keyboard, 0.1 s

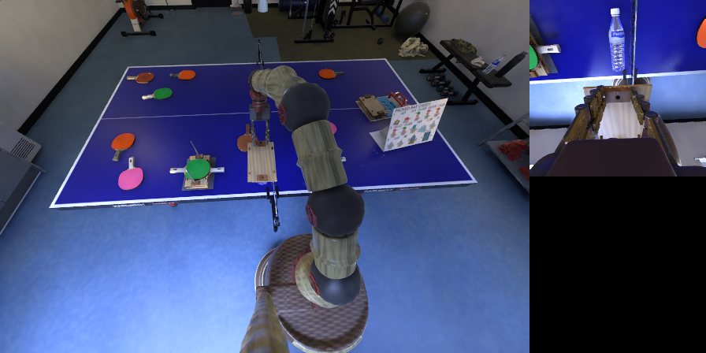R -18 698 605, 2 95 -31, 100 0 4, 49. Base. Head -3 60. Camera 1037, 0 87 49, 100 0 0

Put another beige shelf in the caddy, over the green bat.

> d2 x9 B 0 7 0.0
